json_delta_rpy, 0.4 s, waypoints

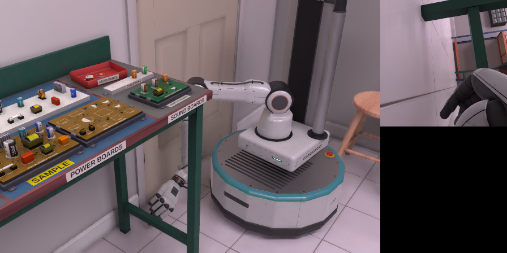R 564 -283 53, 63 -39 -67, 67 70 23, 29, tips 21 31 176, 22 101 178, 9 62 106, -14 57 94, -30 55 84. Camera 1552 881 1377, -64 -60 -48, -69 72 1

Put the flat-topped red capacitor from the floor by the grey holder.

{"arm": {"position": {"x": -22.0, "y": -7.8, "z": -16.4}, "rotation": {"roll": -18.6, "pitch": -1.2, "yaw": 22.2}, "thumb": {"thumb_x": 0.1, "thumb_y": 0.0, "thumb_z": 0.0}, "index": {"index_x": -0.2, "index_y": -0.1, "index_z": -0.1}, "middle": {"middle_x": -0.8, "middle_y": 0.1, "middle_z": -0.4}, "ring": {"ring_x": -0.4, "ring_y": 0.4, "ring_z": -0.7}, "little": {"little_x": -0.3, "little_y": 0.1, "little_z": -0.1}}}
